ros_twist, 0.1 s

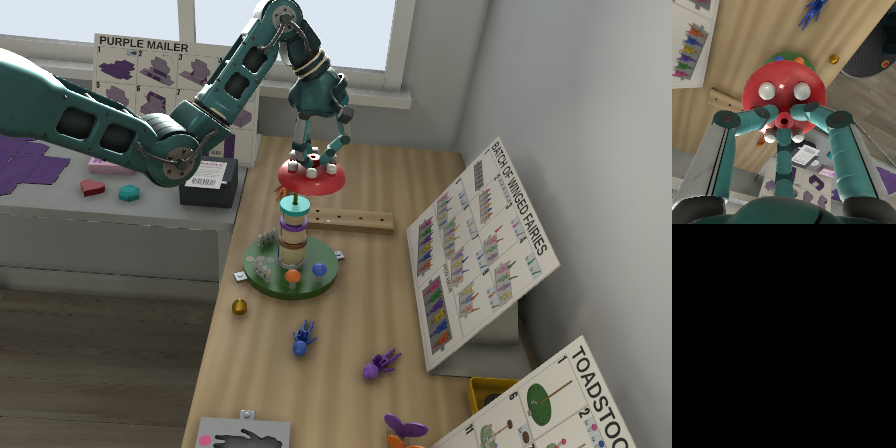R 597 -127 282, 0 -1 -100, -62 78 -1, 19, tips 0 -17 152, 15 9 151, -16 9 152. Base. Camera -110 -695 785, 66 47 -58, 63 -77 10

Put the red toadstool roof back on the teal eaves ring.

twist: {linear: {x: 0.007, y: 0.116, z: 0.001}, angular: {x: -0.02, y: 0.04, z: 0.13}}
gripper: {position: 0.005}
thumb: {thumb_x: 0.000, thumb_y: 0.000, thumb_z: 0.000}
index: {index_x: 0.000, index_y: 0.000, index_z: 0.000}
middle: {middle_x: 0.000, middle_y: 0.000, middle_z: 0.000}
cmd_vel: {linear: {x: 0.000, y: 0.000}, angular: {z: 0.00}}
